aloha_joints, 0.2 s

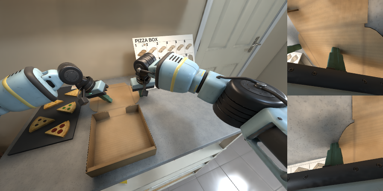R joints 125 1 -88 58 -99 78 -143, 660 38 15, 29 11 -95, -36 93 0, 0. L joints 114 50 -76 97 91 -68 40, 601 201 17, 28 -42 -86, 15 91 -39, 0. Torso joints 329. Base. Head 3 39. Camera 223 3 360, 78 4 -63, 5 -100 0
[1.993, 0.874, -1.329, 1.700, 1.591, -1.193, 0.705, 0.00, 2.181, 0.012, -1.545, 1.012, -1.736, 1.366, -2.489, 0.00, 0.329, 0.000, 0.000, 0.000, 0.048, 0.680]

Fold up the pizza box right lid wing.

[1.981, 0.869, -1.339, 1.693, 1.585, -1.186, 0.700, 0.00, 2.193, -0.004, -1.533, 0.994, -1.721, 1.376, -2.497, 0.00, 0.328, 0.000, 0.000, 0.000, 0.047, 0.679]
